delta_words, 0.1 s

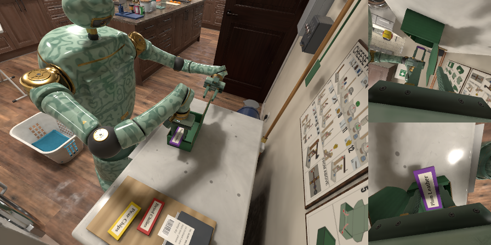R 16 559 497, -1 100 1, -94 -1 35, 44. L 168 519 738, -37 25 -89, 93 13 -35, 37. Base. Camera 656, 5 70 72, 100 -7 0

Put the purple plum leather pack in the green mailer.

R right 20 down 3 away 55 tipaway 0 close 3 L right 0 B500500500
